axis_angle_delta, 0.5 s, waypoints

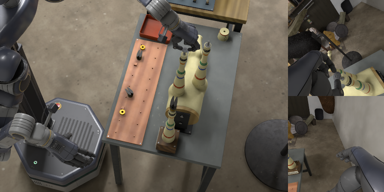R 351 -337 442, 25 43 -87, 87 -50 0, 96, tips 15 -12 123, 21 106 124, 4 106 125, -13 107 122, -28 104 102. L 625 121 484, 0 -1 -100, -100 -10 0, 9, tips 17 -30 107, 18 -63 108, 6 -45 64, -10 -41 58, -22 -41 52. Base. Camera 685 -826 1847, -11 46 -88, 97 25 1

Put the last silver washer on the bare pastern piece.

right position: 0.0 0.0 0.0
left position: 0.0 0.0 -0.6; gripper: 0.0; thumb: 0.0 -0.3 -0.2; index: 0.1 0.6 -0.3; middle: 0.0 0.0 0.0; ring: 0.0 0.0 0.0; little: 0.1 0.1 0.0
base: 0.0 0.0 0.0
